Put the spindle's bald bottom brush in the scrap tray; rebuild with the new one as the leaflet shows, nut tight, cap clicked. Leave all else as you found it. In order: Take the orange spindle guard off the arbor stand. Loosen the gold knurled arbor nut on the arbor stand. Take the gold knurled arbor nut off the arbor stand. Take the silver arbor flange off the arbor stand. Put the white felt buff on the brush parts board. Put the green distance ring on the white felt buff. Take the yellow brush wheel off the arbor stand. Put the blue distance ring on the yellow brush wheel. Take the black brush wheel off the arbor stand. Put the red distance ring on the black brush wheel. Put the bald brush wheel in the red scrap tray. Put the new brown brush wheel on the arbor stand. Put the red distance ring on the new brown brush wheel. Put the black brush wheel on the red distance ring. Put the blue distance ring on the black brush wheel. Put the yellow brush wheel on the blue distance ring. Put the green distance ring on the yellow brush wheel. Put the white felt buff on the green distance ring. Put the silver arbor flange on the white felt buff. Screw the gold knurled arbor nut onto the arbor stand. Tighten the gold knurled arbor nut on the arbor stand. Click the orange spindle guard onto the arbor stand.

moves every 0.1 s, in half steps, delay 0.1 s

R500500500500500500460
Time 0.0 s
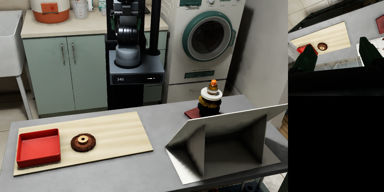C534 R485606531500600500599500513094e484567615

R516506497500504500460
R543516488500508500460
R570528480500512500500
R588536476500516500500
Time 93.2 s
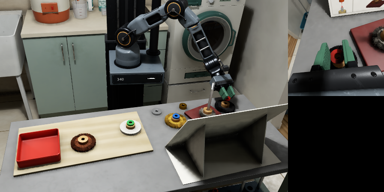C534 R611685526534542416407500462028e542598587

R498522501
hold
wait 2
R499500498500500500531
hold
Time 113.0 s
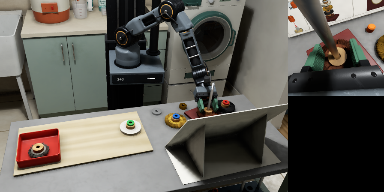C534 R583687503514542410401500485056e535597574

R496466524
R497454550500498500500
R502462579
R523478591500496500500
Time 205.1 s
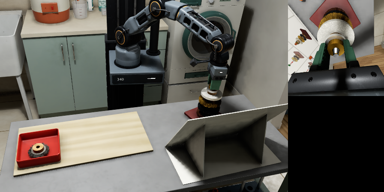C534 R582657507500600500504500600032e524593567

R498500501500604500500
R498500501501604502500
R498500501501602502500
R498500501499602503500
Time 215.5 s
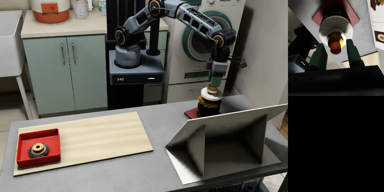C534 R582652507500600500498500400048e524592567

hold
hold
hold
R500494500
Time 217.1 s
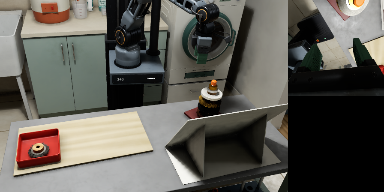C534 R566634523500600500498500400069e508575583

hold
hold
hold
hold
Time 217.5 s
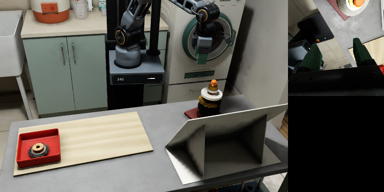C534 R566634523500600500498500400069e508575583

hold
hold
hold
hold
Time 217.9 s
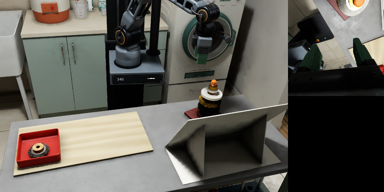C534 R566634523500600500498500400069e508575583

done
